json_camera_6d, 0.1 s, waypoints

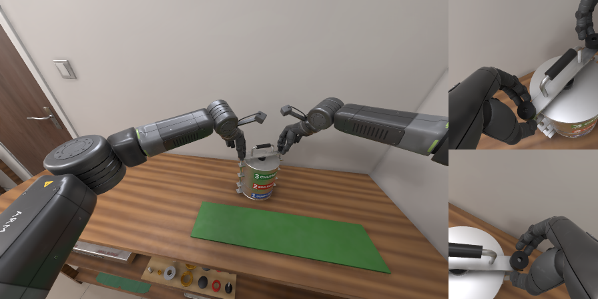R 241 -6 617, -23 80 56, 14 -54 83, 32, tips 14 23 125, 24 70 126, 6 69 125, -10 43 57, -22 42 52. L 68 18 582, 24 83 50, -13 54 -83, 28, tips 15 -25 125, 24 -68 125, 6 -69 125, -10 -42 57, -22 -41 52. Base. Head -1 29. Camera 551, 0 -84 -55
{"right": {"position": [0.241, -0.006, 0.617], "rotation": [-0.962, -0.272, -0.015, 0.140, -0.539, 0.831], "gripper": 0.032, "thumb": [0.014, 0.023, 0.125], "index": [0.024, 0.070, 0.126], "middle": [0.006, 0.069, 0.125], "ring": [-0.010, 0.043, 0.057], "little": [-0.022, 0.042, 0.052]}, "left": {"position": [0.068, 0.018, 0.582], "rotation": [0.962, -0.131, -0.237, -0.132, 0.538, -0.832], "gripper": 0.028, "thumb": [0.015, -0.025, 0.125], "index": [0.024, -0.068, 0.125], "middle": [0.006, -0.069, 0.125], "ring": [-0.010, -0.042, 0.057], "little": [-0.022, -0.041, 0.052]}, "base": [0.000, 0.000, 0.000], "head": [-0.009, 0.513]}

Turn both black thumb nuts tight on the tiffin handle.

{"right": {"position": [0.241, -0.006, 0.619], "rotation": [-0.969, -0.178, -0.171, -0.049, -0.542, 0.839], "gripper": 0.033, "thumb": [0.014, 0.023, 0.125], "index": [0.024, 0.070, 0.126], "middle": [0.006, 0.069, 0.125], "ring": [-0.010, 0.041, 0.060], "little": [-0.022, 0.040, 0.054]}, "left": {"position": [0.069, 0.018, 0.583], "rotation": [0.970, -0.231, -0.080, 0.058, 0.535, -0.843], "gripper": 0.030, "thumb": [0.015, -0.024, 0.125], "index": [0.024, -0.068, 0.125], "middle": [0.006, -0.069, 0.125], "ring": [-0.010, -0.042, 0.060], "little": [-0.022, -0.041, 0.054]}, "base": [0.000, 0.000, 0.000], "head": [-0.013, 0.513]}
